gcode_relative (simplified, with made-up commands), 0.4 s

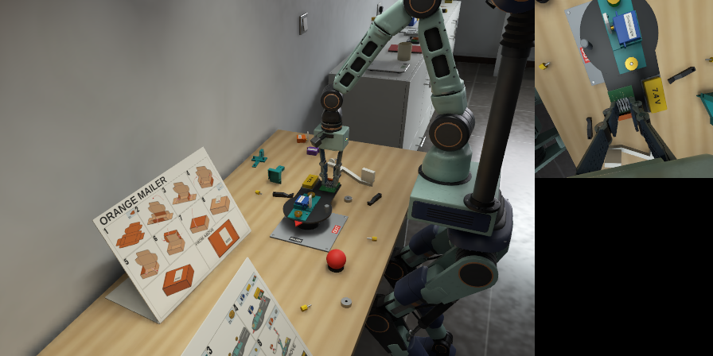R 367 47 99, 0 0 -100, 100 -1 0, 23. Base. Camera -34 1288 865, 39 -77 -50, -90 -43 -4

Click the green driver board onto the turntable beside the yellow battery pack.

G91 G1 X0.4 Y-0.5 Z0.5 A-0.1 B-0.2 C0.4 S35.1
